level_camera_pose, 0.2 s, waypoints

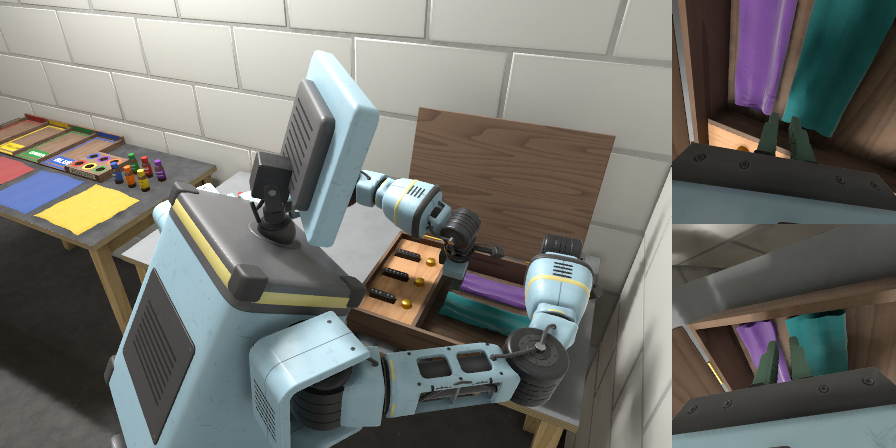R 464 817 837, 13 96 26, -45 29 -85, 16. L 281 818 928, 13 96 24, -44 27 -85, 16. Base. Camera 891, -2 56 83, 100 3 0
R616704459513596526455529415016 L570704482513596524456527415016 B500500500

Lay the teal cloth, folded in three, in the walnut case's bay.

L570705482
